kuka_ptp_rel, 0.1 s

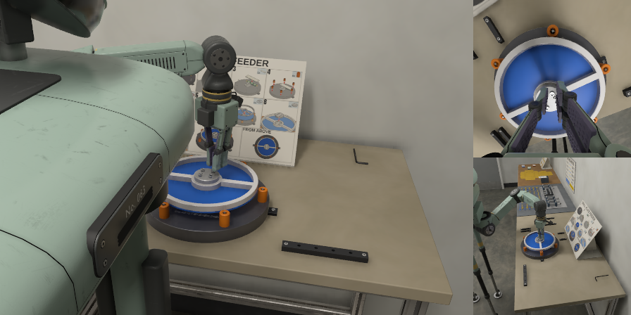R joints -45 113 76 109 63 95 -41, 642 -115 113, 0 0 -100, -46 -89 0, 14. Torso joints 603. Base. Camera -261 -306 589, 88 14 -45, 17 -98 4

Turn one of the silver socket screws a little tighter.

; hold
